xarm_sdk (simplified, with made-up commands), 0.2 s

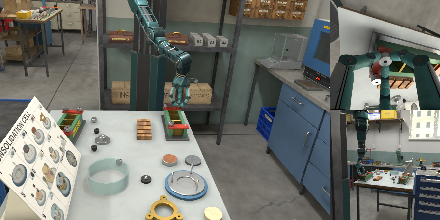R 266 471 932, 19 9 -98, 87 44 21, 20, tips 0 -18 151, 16 9 151, -17 10 151. Base. Camera 1507 1109 1538, -78 -45 -42, -53 85 7
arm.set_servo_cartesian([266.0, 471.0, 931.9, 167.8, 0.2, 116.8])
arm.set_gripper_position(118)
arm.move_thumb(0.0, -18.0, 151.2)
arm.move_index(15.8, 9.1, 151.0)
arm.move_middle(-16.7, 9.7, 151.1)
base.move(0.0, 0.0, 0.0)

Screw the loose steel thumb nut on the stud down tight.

arm.set_servo_cartesian([268.1, 470.6, 932.5, 167.9, -0.4, 86.2])
arm.set_gripper_position(31)
arm.move_thumb(0.0, 1.1, 141.1)
arm.move_index(-6.8, -4.4, 136.3)
arm.move_middle(7.7, -5.0, 134.8)
